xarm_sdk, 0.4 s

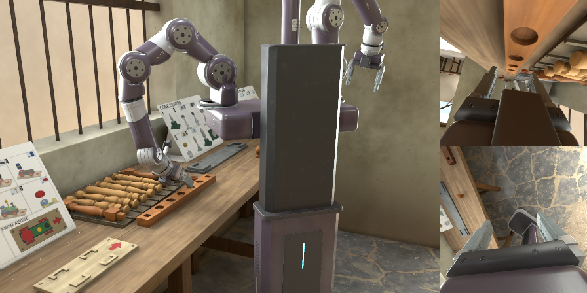R 174 -403 1213, 27 -1 -96, -71 -68 -19, 94. L 176 299 890, 57 -50 -65, 66 75 -1, 70. Base. Camera -1155 486 1378, 94 -23 -26, -25 -97 -1
right.set_servo_cartesian([174.5, -403.5, 1213.1, -169.0, -11.1, -48.4])
right.set_gripper_position(850)
left.set_servo_cartesian([175.7, 299.2, 890.2, -179.4, 49.4, 139.4])
left.set_gripper_position(633)
base.move(0.0, 0.0, 0.0)

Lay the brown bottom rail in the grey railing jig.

right.set_servo_cartesian([174.6, -403.5, 1213.1, -169.0, -11.0, -48.4])
left.set_servo_cartesian([177.9, 297.0, 867.3, -179.5, 49.0, 139.9])
